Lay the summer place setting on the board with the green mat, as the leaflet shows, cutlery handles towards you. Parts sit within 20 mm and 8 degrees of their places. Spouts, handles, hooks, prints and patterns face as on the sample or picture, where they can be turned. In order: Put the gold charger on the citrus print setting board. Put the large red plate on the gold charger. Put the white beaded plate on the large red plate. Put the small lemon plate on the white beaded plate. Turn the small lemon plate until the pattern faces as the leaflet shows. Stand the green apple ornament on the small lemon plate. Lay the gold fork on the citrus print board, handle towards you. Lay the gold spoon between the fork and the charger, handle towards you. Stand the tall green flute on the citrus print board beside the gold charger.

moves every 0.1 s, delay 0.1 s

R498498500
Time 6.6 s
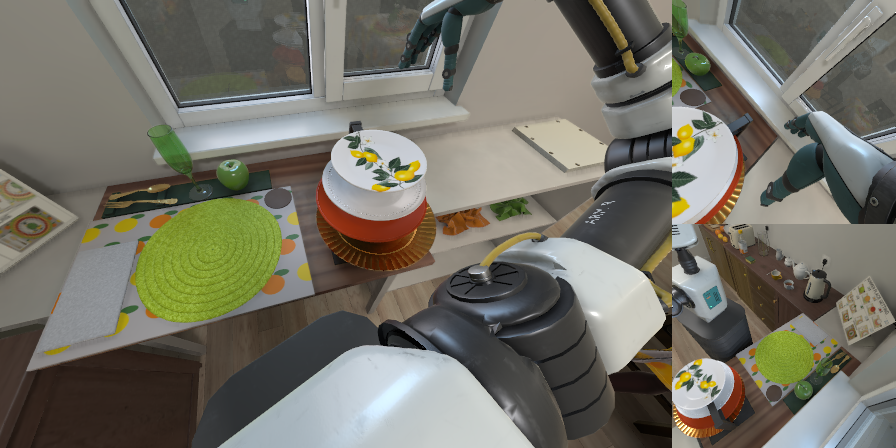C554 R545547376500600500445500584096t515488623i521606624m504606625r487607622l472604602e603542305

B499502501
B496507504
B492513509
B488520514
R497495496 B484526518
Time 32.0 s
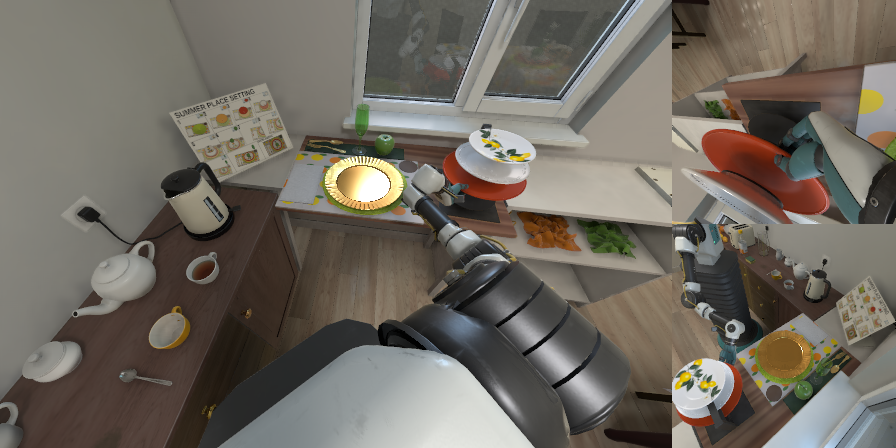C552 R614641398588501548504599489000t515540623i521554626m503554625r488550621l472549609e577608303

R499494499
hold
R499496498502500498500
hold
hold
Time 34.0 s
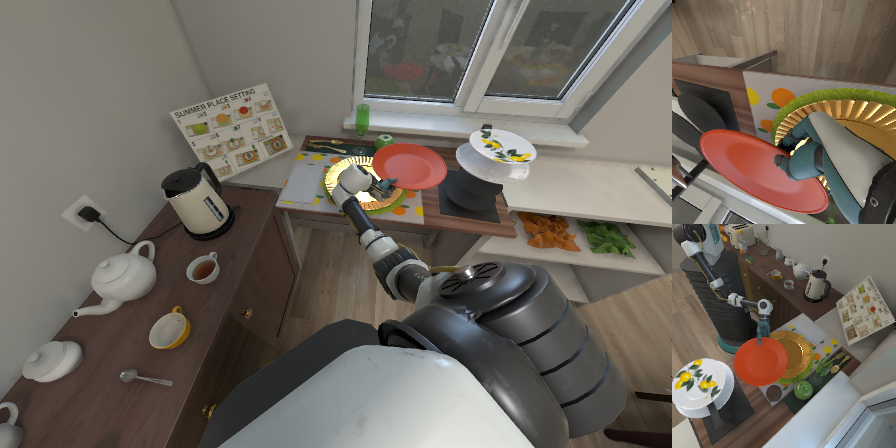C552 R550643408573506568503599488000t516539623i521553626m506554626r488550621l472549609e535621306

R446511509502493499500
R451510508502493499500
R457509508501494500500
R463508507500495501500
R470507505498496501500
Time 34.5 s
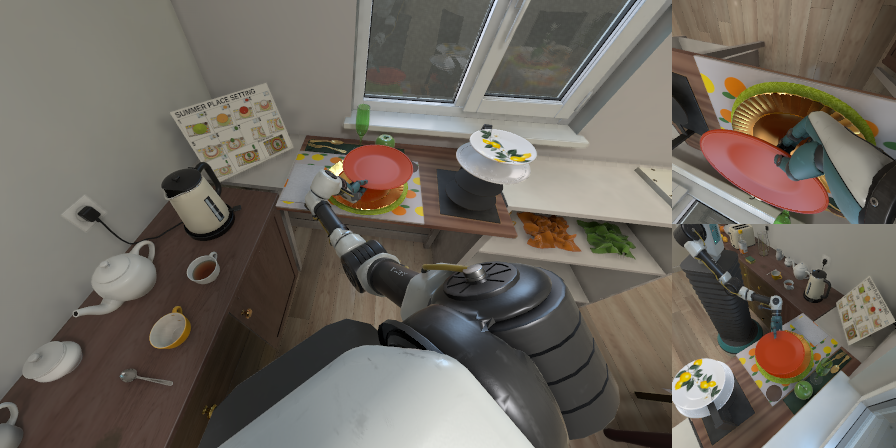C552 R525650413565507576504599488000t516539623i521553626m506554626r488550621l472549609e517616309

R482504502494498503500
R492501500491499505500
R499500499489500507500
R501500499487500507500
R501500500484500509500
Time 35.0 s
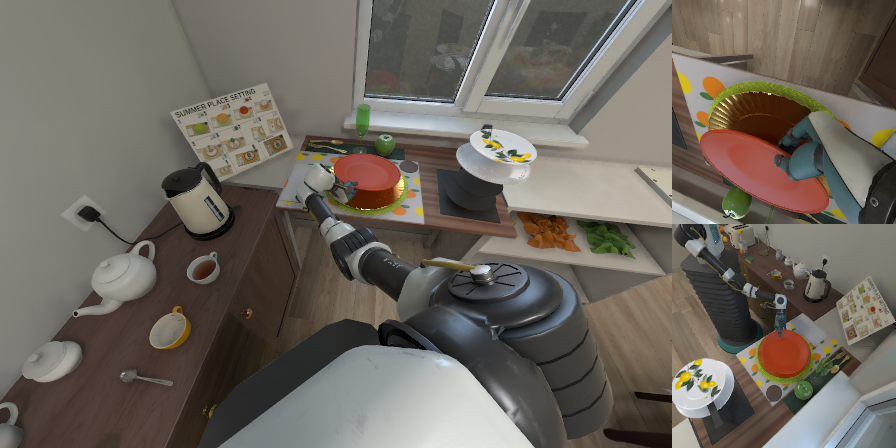C552 R519653414562521575497597475000t516539623i521553626m506554626r488550621l472549609e511611313

R500501500481500510500
R500501500482500509500
R500502500484500508500t505537478i497472485
R501503499485500510500t503527487i498480491m499491495r500497499
R502500499488497513500t500508498i499494498m499497499r500499500
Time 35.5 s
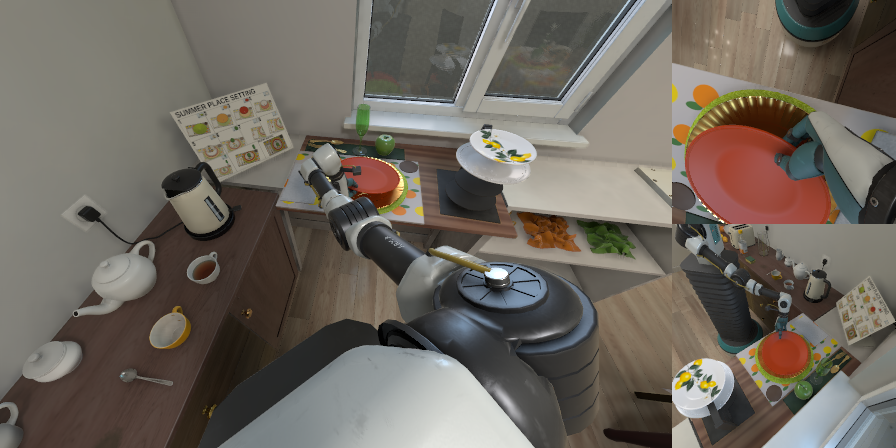C552 R519657415556554563482582445000t516541623i522554626m506553626r488550621l472549609e510598324

R504497499492493515500t499498500i499501500m500501500r500501500l500501500
R504495499495491515500t499496500i499503499m501503499r500503500l500504500
R504492500496491515500t500498500i500499499m501500499r500500499l500501500
R502489500496493513500t500497500i500500499m501501499r500501499l500502500
R501486499497495509500t500492501i500509500m500508500r500507499l500508500
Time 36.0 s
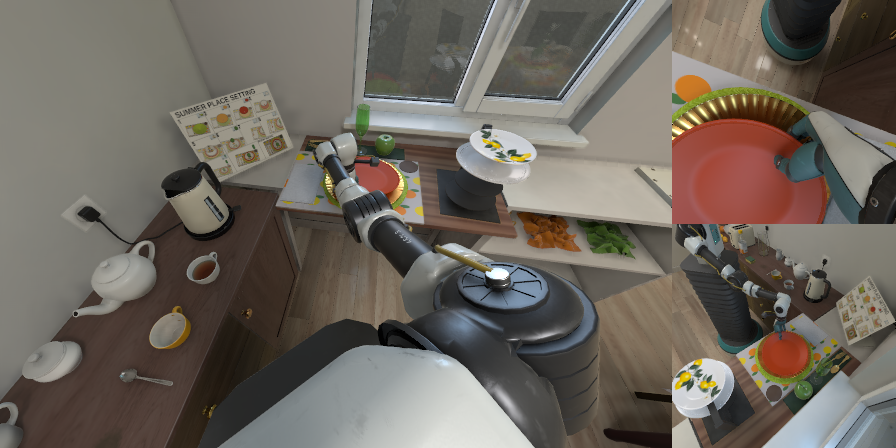C552 R519657415535572560472569433003t516538623i521557626m506556626r488553622l472552609e517596328

R498486497499497505500t499479501i500520499m499521500r499526500l501528499
R497487494t499469501i499534497m499525500r500538498l505533500
R495491489t499463500i500536498m500536499r502543497l504545490
R494492487t500471499i499534496m498532498r501525499l501528492
R495496489i500515500m497528496l498513495
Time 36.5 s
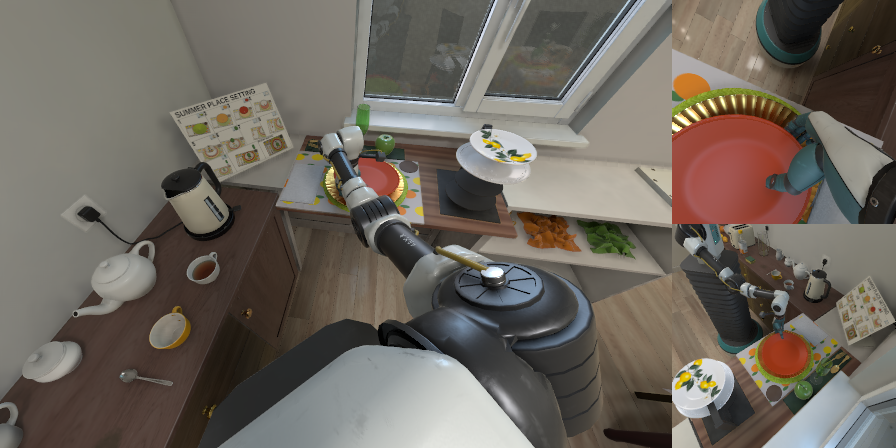C552 R518652413525576560470565430079t515501625i521596625m506593626r488597620l475597605e521599327

Ri500502501m496517496r499503502l497501500
Rm499500500
Rm501492502
hold
Rm501495501
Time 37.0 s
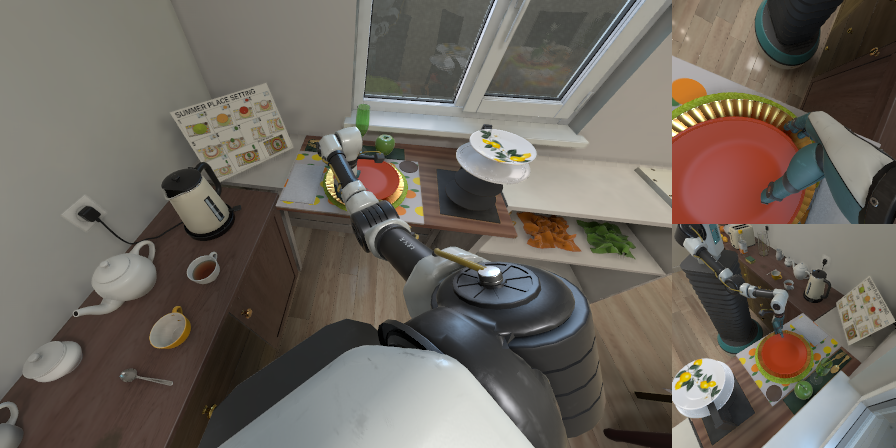C552 R517651412526576560470565430096t515490624i521604625m503608624r488604622l472603603e522601325

hold
R501497497
hold
hold
hold
R499486495507501497500t500509500i500494500m500492500r500494500l500497502
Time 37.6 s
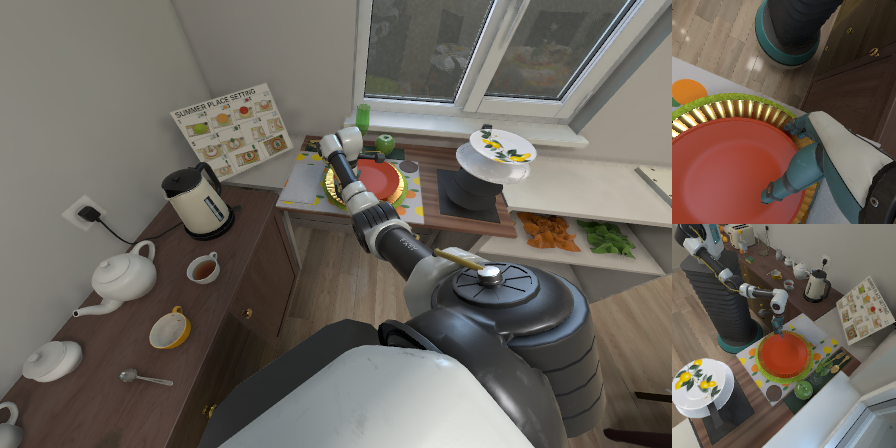C552 R517651412526576560470565430096t515490624i521603625m504603625r487604622l472603603e522602325

R499473491514501493500t500514500i500489500m500487500r500489500l501493504
R505466486519502491500t500513500i500488500m500487500r500489500
R522464483519506489500t500513500i500489500m500488500r500489500l501492504
R538466481517511489500t500513500i500488500m500488500r500489500l500492503
R550471481513514490500t500512500i500488500m500488500r500489500l500490502
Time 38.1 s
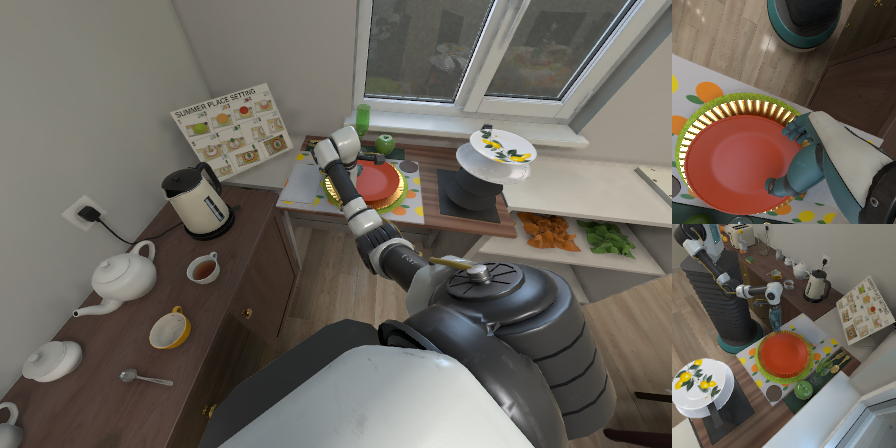C552 R521639408535558573475581447068t515506624i521589625m504588625r488591622l473595607e526613316

R556477482510515491500t500511500i500488500m500488500r500489500l500488501
R558482483508515491500t500509500i500488500m500488500r500488500
R558484483507515491500t500509500i500488500m500489500r500488500l499495498
R557485482506514491500t500508500i500494500m500495500r500492500l499493499
R557485482505514492500t500502500i500495500m500496500r500494500l500490500
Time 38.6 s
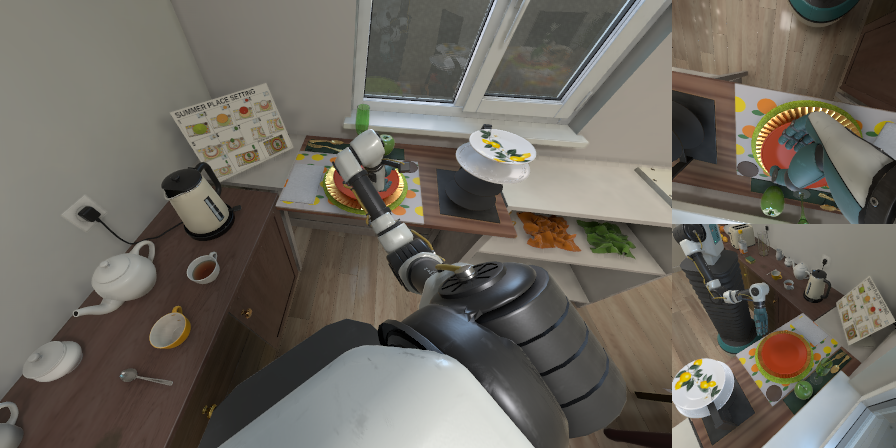C552 R546628401559539571479592467035t515521624i521572626m504571625r488574622l473579610e546617310

R558485483504515492500t500502500l500495500
R559486484504515491500m500499500l500495500
R559488484503515490500t501511497i500494498m500497499
R557489486502514491500t500502500i500499500m500499500
R554491490501513492500t501509498i500495499m500497499
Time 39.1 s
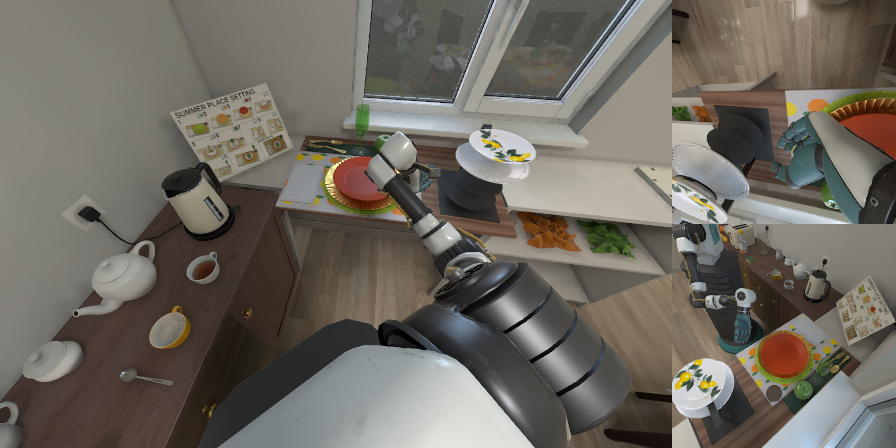C552 R576621392579523556486597479024t515527624i521565625m504566625r488566622l472570609e571610306

R549496496500510493500t499496502i500503501m500501501
R540504505500506496500
R528506509
R513504507500501500500t500498500
hold
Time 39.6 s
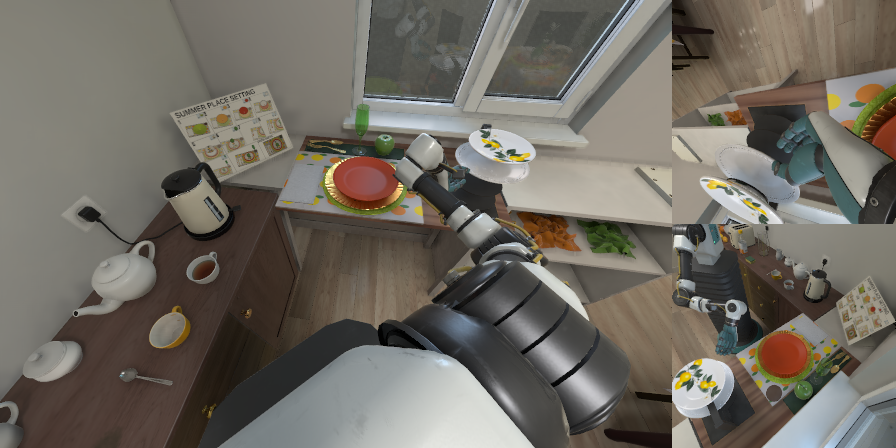C552 R601620390590513542494598482020t515529625i521564625m504565625r488566622l472568609e584600306

hold
hold
hold
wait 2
R499499500
hold
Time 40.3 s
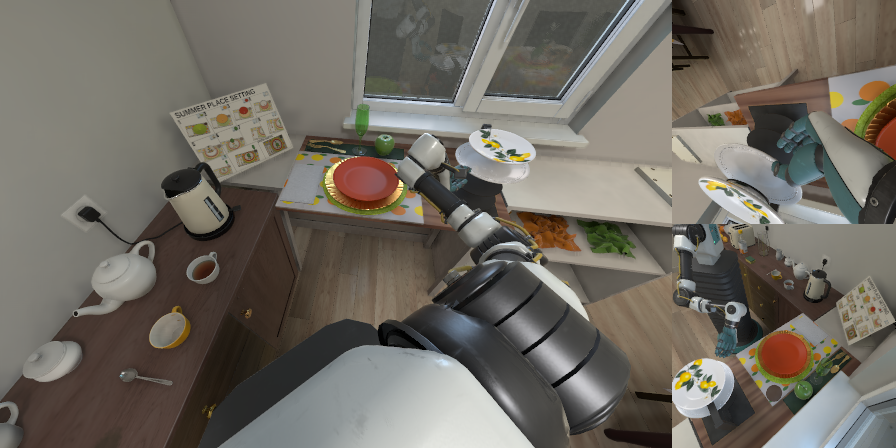C552 R603621392590513542493598482022t515528624i521565625m504565626r488566622l472568609e584600306

hold
hold
R505501504
R512503509
R516505511500500499500
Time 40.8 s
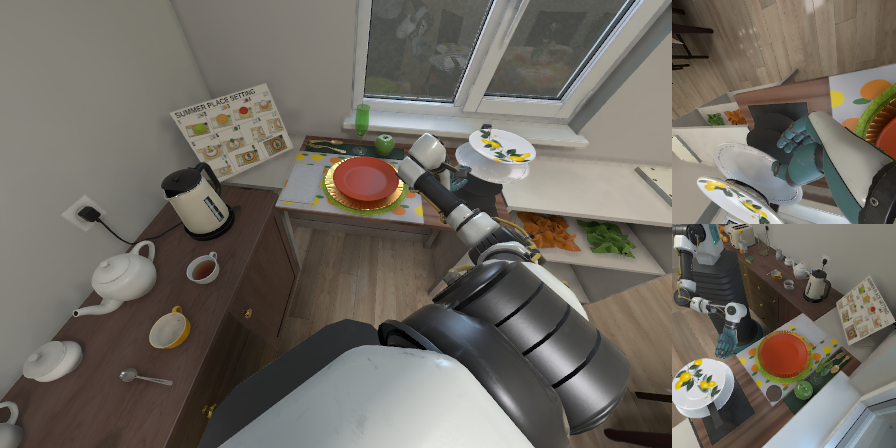C552 R603621392590513542493598482022t515528624i521565625m504565626r488566622l472568609e583600306

R516505511
R515505510501500499500
R515504510501500498500
R515504510
R514504509501499498500
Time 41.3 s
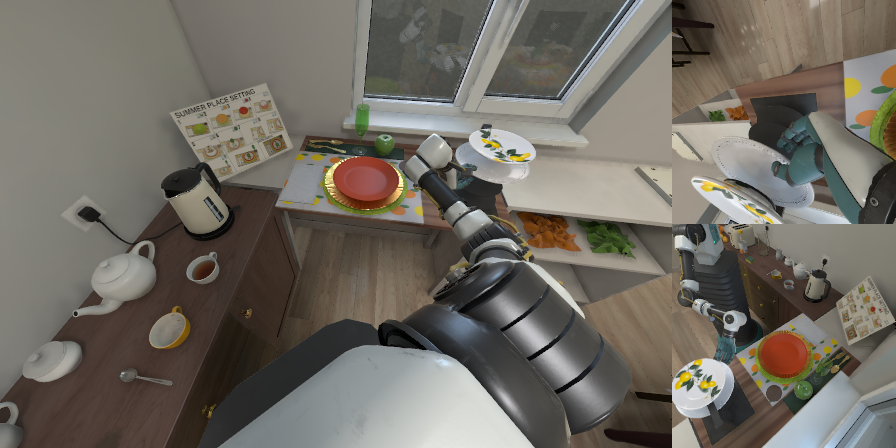C552 R613625399590511541496598483022t515528624i521565625m504565626r488566622l472568609e580601309

R508502505
R503500501
hold
Rt500505500i500495500m500495500r500494500l500495500
hold
Rt500505500i500494500m500494500r500494499l500494500
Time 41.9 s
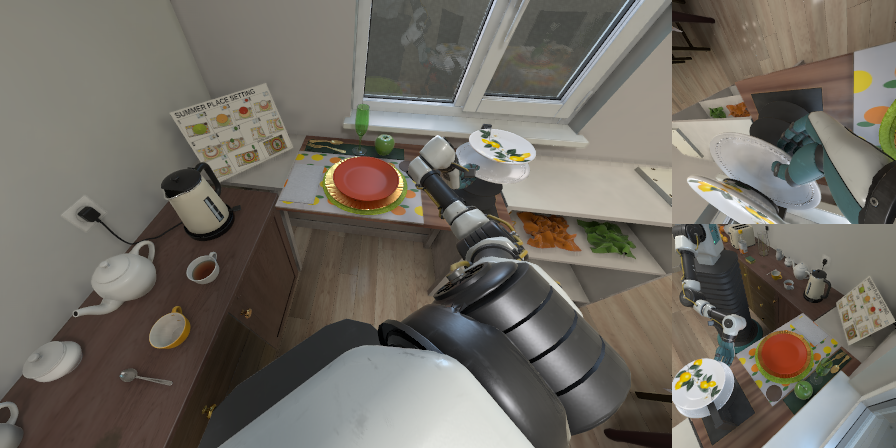C552 R616626401590510542497599484020t515529624i521564626m504564626r488565622l472567609e578601310

R499498499t500504500i500494500m500494500r500494499l500494500
Rt500504500i500494500m500494500r500494500l500494500
Rt500504500i500494500m500494500l500494500
Rt500504500i500494500m500494500r500495500l500494500
Rt500505500i500498499r500495500
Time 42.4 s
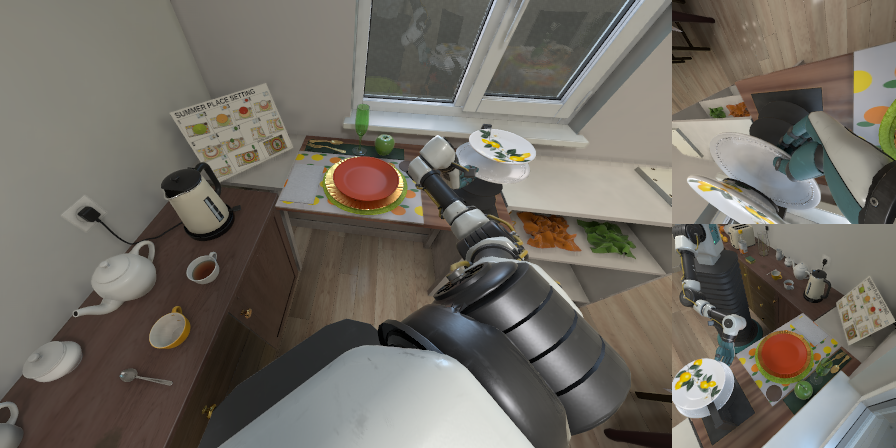C552 R616626401590510542497599484004t515536624i521555626m504554626r488555622l472557609e578601310

Rt501515494i499490496m500496497r500493500l501494500
Rt504531484i499482491m500492494
R499497499t506542474i498477487m501489492
R499495499501500497500t506540476r501493497
R499493499501500494500t507540476i502475487m500488494
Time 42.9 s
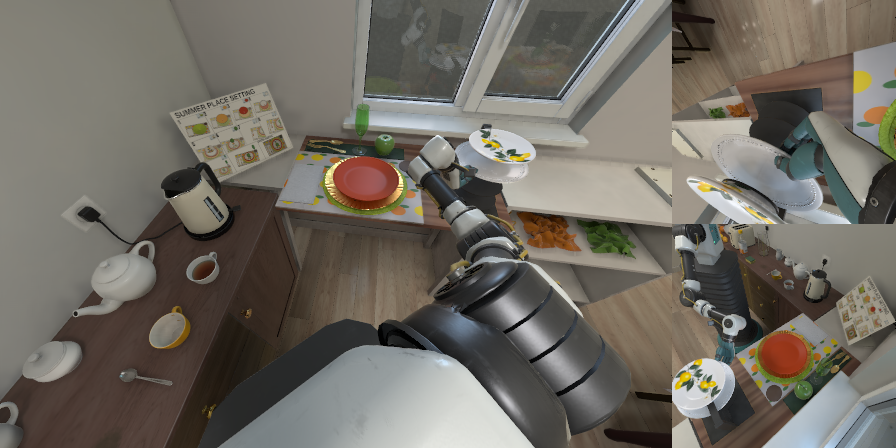C552 R616626401590510542497599484000t514538624i517552626m504552625r487549622l473550610e578601310

R499491499501500492500t505539477m498486493
R498491498501500492500m500487494
R499493498501500494500
hold
R500496499502500498500
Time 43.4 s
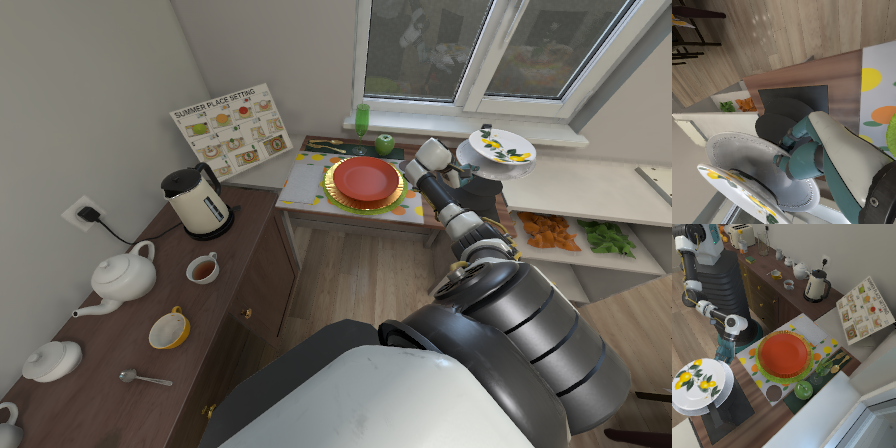C552 R615624401591502542505599484000t517539624i521552626m509552626r487548622l473549610e576603310

Ri497476488m496486492r502493496
R499497498
hold
R496496499501499503500i497475487m501488494
R490494500500498510500
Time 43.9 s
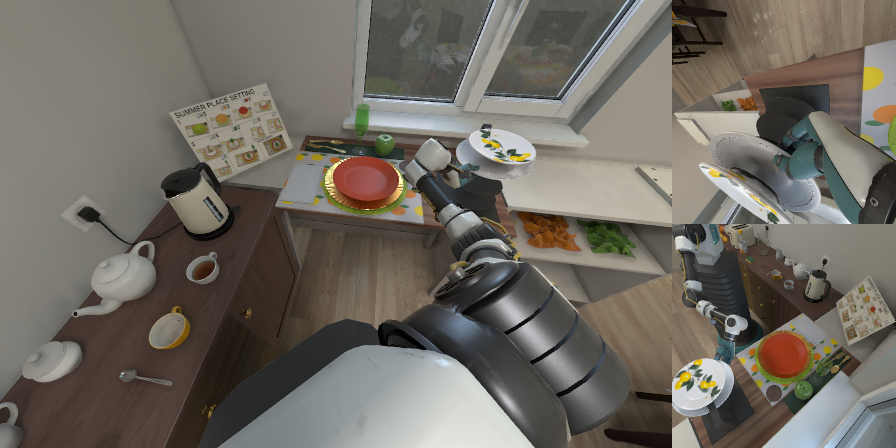C552 R616624401591500542507599485000t516539624i522553626m503552625r487548622l473549610e576603310

R481494501499496512500
R472496501500495507500
R463498502500493502500t503539477m498487493
R455498504501492500500
R449498505500491499500
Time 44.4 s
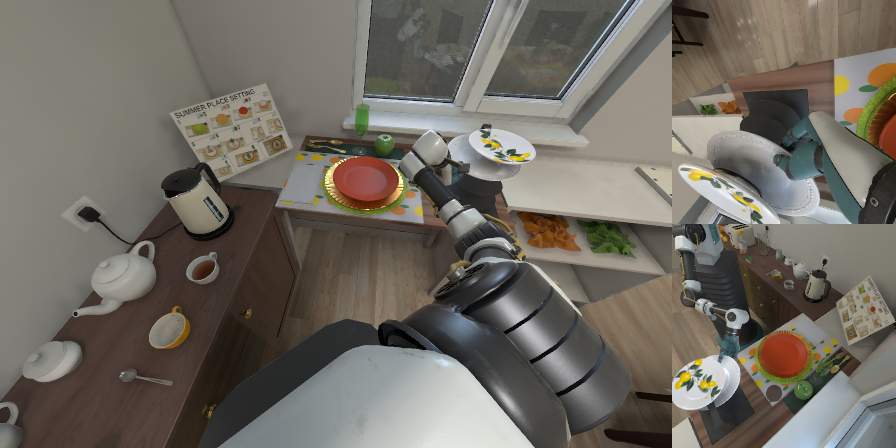C552 R605623402586513549495598483000t517539624i521553626m507552626r487547621l473549610e576602310

R444498506500489499500
R440499507501488499500
R439502507501488499500
R439507507501488499500
R440514507501488499500m497486492r502493497
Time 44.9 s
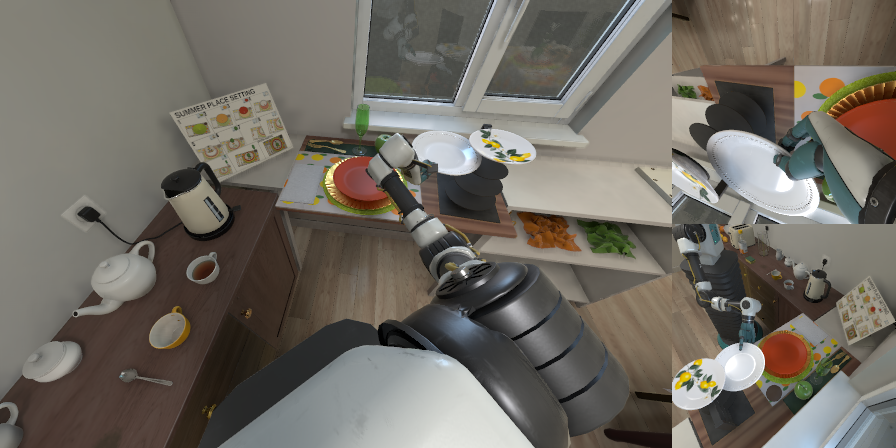C552 R577624406576513564498598482000t517539624i521553626m508552626r487547621l473549610e559613311

R442519507501489499500
R444523507500489499500
R445523508501489500500
R447524507501489500500
R451522507501490500500
